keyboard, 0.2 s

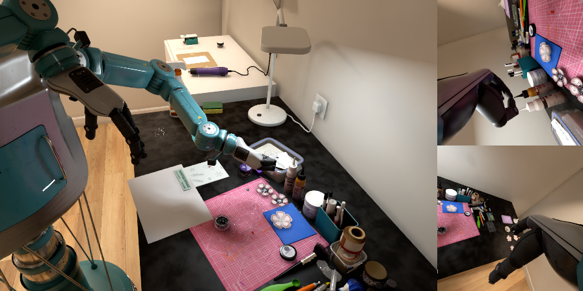R -182 311 419, 0 100 0, 87 0 -50, 96, tips 15 -12 123, 21 106 124, 4 106 125. L 170 602 715, 81 44 38, -48 15 86, 0, tips 18 -38 106, 19 -53 107, 6 -44 69. Camera 754, 0 60 80, 100 0 0

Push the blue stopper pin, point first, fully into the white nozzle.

L> d9 r15 w6 i4 e4 l5
